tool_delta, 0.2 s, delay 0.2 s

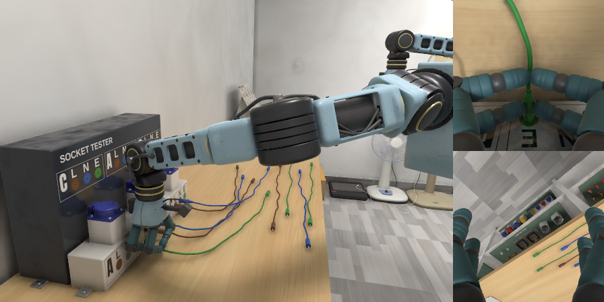R 558 147 1110, 0 100 0, -81 0 -59, 112, tips 19 -66 131, 19 66 131, -19 66 131, -19 -66 131. L -158 401 634, 0 100 -1, -26 0 -97, 0, tips 19 8 107, 19 -7 107, -19 -11 107, -19 11 107. Base. Camera 416, 0 26 97, 100 0 0

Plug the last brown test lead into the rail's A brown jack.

R501500500 L551482458500500475531t500515502i500483502m500487502r500512502 B500500500
